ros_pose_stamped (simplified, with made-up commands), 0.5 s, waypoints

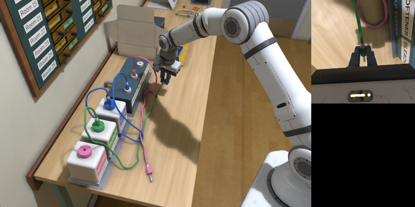R 685 -217 64, 11 -8 -99, 98 15 10, 14. Camera 173 573 825, 42 -59 -69, -81 -59 1
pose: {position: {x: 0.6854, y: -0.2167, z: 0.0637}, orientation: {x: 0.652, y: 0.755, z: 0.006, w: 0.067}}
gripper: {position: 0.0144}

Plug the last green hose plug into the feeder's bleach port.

pose: {position: {x: 0.6991, y: -0.2276, z: 0.1564}, orientation: {x: 0.750, y: 0.619, z: 0.233, w: -0.029}}
gripper: {position: 0.0004}
